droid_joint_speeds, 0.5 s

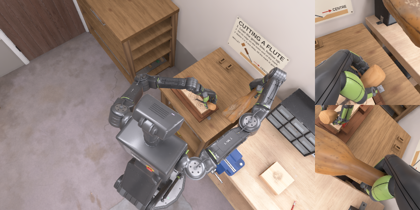R joints 100 21 -99 26 111 -91 -66, 624 -290 1096, -14 -39 -91, 28 86 -42, 0, tips 13 47 120, 20 42 122, 4 47 123, -12 47 122, -27 47 108. L joints 61 18 -67 95 57 -62 54, 479 -99 986, -27 -41 -87, -90 43 7, 32, tips 16 -21 124, 20 -69 125, 4 -68 125, -13 -63 121, -27 -64 109. Torso joints 479. Base. Camera -173 -203 2278, 33 26 -91, 59 -81 -2

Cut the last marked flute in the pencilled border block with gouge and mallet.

[-0.05, 0.04, -0.02, 0.26, 0.00, 0.28, 0.31, 1.00, 0.000, 0.000, 0.000, -0.001, 0.002, 0.002, 0.000, 0.000, 0.000, 0.000, 0.000, 0.000, 0.000, 0.000, 0.000, 0.00, 0.00, 0.00, 0.01, -0.01, 0.00, 0.01, 0.82, 0.000, -0.001, -0.001, 0.000, -0.002, 0.000, 0.000, -0.002, 0.001, 0.000, 0.000, 0.000, 0.000, 0.000, 0.000, 0.000, 0.000, 0.000, 0.000]
